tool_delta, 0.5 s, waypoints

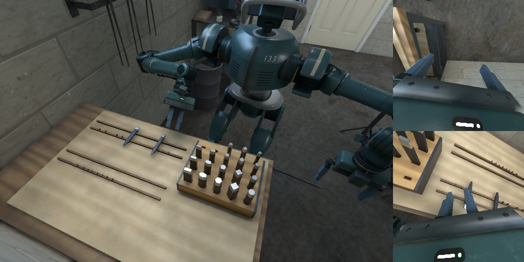R -83 547 526, -25 71 -66, -91 -40 -9, 26. L 446 550 279, 0 100 0, 85 0 -53, 110. Base. Camera 664, 1 74 67, 100 -1 0

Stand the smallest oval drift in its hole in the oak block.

R446525525499500570500 L500500500 B500500500
